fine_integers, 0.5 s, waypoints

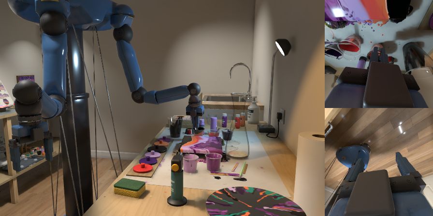R 363 -499 132, 0 0 -100, 1 -100 0, 94. L 451 419 89, -5 23 -97, -98 -22 0, 9. Base. Camera 1161 -898 426, -58 80 -15, 81 59 -1
36313,-49872,13178,-31403,-84,-43,9400,45051,41859,8894,-23230,18667,2830,876,0,0,0

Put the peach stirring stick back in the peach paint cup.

36301,-49866,13182,-31403,-84,-43,9400,45004,41982,8560,-23206,18661,2811,2576,-2,3,1
